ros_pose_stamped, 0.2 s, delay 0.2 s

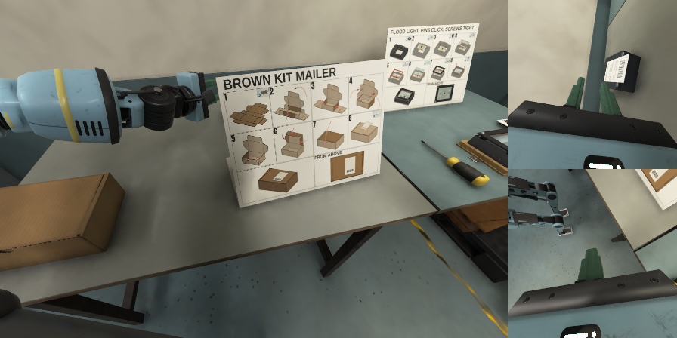R 398 -387 973, 0 40 -92, 100 0 0, 0. L 750 191 972, 92 -35 -19, -21 -2 -98, 30. Base. Head 8 47. Camera 222 11 1216, 68 9 -73, 13 -99 0
right_pose: {position: {x: 0.3976, y: -0.3867, z: 0.9731}, orientation: {x: -0.693, y: -0.691, z: -0.143, w: 0.144}}
right_gripper: {position: 0.0000}
left_pose: {position: {x: 0.7498, y: 0.1912, z: 0.9721}, orientation: {x: -0.467, y: 0.614, z: -0.540, w: 0.336}}
left_gripper: {position: 0.0297}
base: {forward: 0.0000, left: 0.0000, turn_left: 0.000}
head: {pan: 0.133, tilt: 0.817}

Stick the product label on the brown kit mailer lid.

right_pose: {position: {x: 0.3976, y: -0.3868, z: 0.9727}, orientation: {x: -0.693, y: -0.691, z: -0.143, w: 0.144}}
right_gripper: {position: 0.0001}
left_pose: {position: {x: 0.7576, y: 0.1639, z: 0.9158}, orientation: {x: -0.471, y: 0.612, z: -0.538, w: 0.339}}
base: {forward: -0.0001, left: 0.0001, turn_left: 0.000}
